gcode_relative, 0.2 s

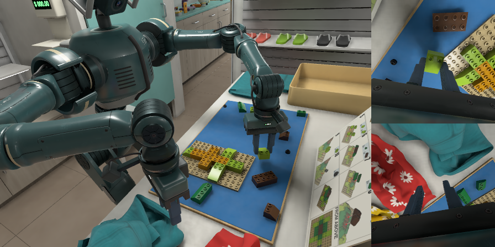R 449 -323 143, 0 0 -100, -86 51 0, 40. L 544 35 67, 1 0 -100, -86 -51 -1, 30. Base. Camera 667 -559 543, -47 70 -53, 86 51 -9

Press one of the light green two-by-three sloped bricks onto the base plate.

T2 G91 G1 X-51.5 Y-5.7 Z1.5 A0.0 B0.0 C-8.3 S0.0
